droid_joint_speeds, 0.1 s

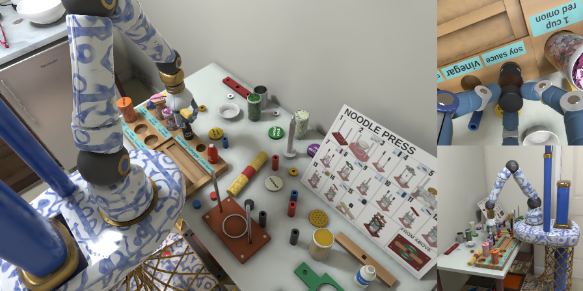R joints -36 24 -6 128 5 28 -13, 364 184 115, 0 0 -100, 76 65 0, 24, tips 0 -20 146, 18 11 146, -16 10 146. Torso joints 564. Base. Camera 41 -524 878, 34 54 -77, 77 -63 -10

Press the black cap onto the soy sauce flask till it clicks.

[0.07, -0.22, -0.09, -0.14, -0.03, 0.38, 0.05, 0.74, 0.000, -0.016, -0.001, 0.034, 0.013, -0.001, -0.025, 0.012, -0.001, 0.000, 0.000, 0.000, 0.00]
